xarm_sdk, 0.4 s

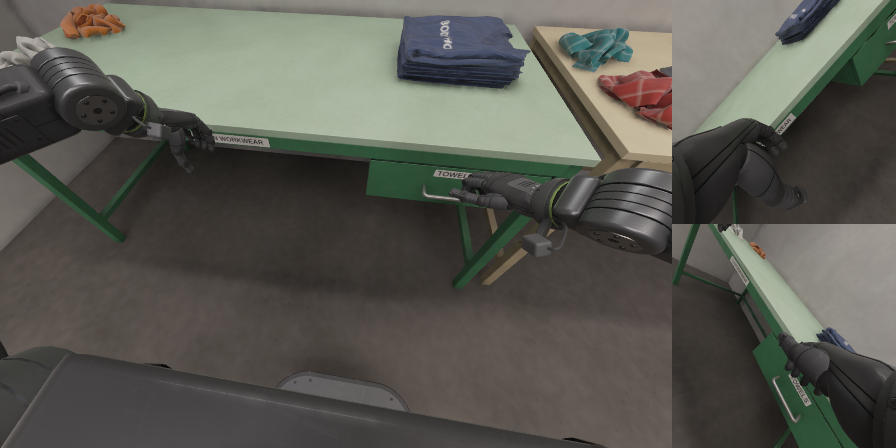R 444 -192 836, 18 7 -98, 84 50 19, 0, tips 54 80 67, 20 68 88, 4 71 94, -11 66 89, -27 58 77. L 487 335 862, 1 0 -100, -99 15 -1, 51, tips 12 -8 105, 18 -71 105, 3 -71 105, -11 -71 102, -23 -73 92. Base. Head 9 54. Camera 124 11 1205, 57 9 -81, 15 -99 0
right.set_servo_cartesian([444.1, -192.1, 835.6, 169.0, 1.8, 120.4])
right.set_gripper_position(0)
right.move_thumb(53.8, 80.3, 66.7)
right.move_index(19.6, 67.8, 88.3)
right.move_middle(4.0, 71.1, 93.6)
right.move_ring(-11.2, 65.5, 88.9)
right.move_little(-26.6, 58.0, 76.7)
left.set_servo_cartesian([487.0, 334.7, 862.5, -179.5, -0.1, -98.5])
left.set_gripper_position(536)
left.move_thumb(12.5, -7.6, 104.7)
left.move_index(17.9, -71.0, 104.9)
left.move_middle(3.3, -71.2, 104.9)
left.move_ring(-10.6, -70.9, 102.0)
left.move_little(-23.5, -72.5, 92.0)
base.move(0.0, 0.0, 0.0)
head.move(8.6, 54.3)

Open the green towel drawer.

right.set_servo_cartesian([467.1, -196.8, 801.8, 158.0, 1.4, 110.8])
right.move_index(19.4, 67.7, 87.7)
right.move_middle(4.0, 71.0, 93.5)
right.move_ring(-11.2, 65.4, 88.8)
right.move_little(-26.6, 57.9, 76.7)
left.set_servo_cartesian([487.0, 334.7, 862.4, -179.5, 0.0, -98.5])
left.set_gripper_position(535)
left.move_thumb(12.5, -7.2, 104.3)
left.move_index(17.5, -71.5, 105.2)
left.move_middle(3.6, -71.4, 105.4)
left.move_ring(-10.8, -71.0, 102.0)
left.move_little(-24.2, -72.5, 91.8)
base.move(0.2, 0.0, 0.0)
